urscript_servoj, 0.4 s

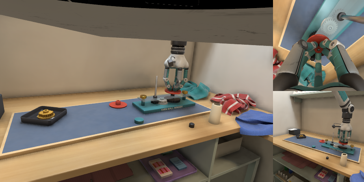R joints 5 65 67 0 48 -10, 722 -53 99, 0 0 -100, 100 9 0, 17, tips 0 -17 147, 17 -5 147, 10 13 146, -10 13 147, -15 -5 147. Torso joints 861. Camera -28 181 289, 96 -8 -27, -7 -100 5
servoj([0.0817, 1.1280, 1.1770, 0.0007, 0.8348, -0.1753])
rq_move(228)
set_thumb([0.000, -0.017, 0.147])
set_index([0.017, -0.005, 0.147])
set_middle([0.010, 0.013, 0.146])
set_ring([-0.010, 0.013, 0.147])
set_little([-0.015, -0.005, 0.147])
set_torso([0.861])

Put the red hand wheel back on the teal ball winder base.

servoj([0.0825, 1.1550, 1.1621, 0.0007, 0.8221, -0.1760])
rq_move(251)
set_thumb([0.000, -0.004, 0.141])
set_index([0.000, -0.001, 0.137])
set_middle([0.000, 0.001, 0.138])
set_ring([0.001, 0.001, 0.138])
set_little([0.002, -0.002, 0.137])
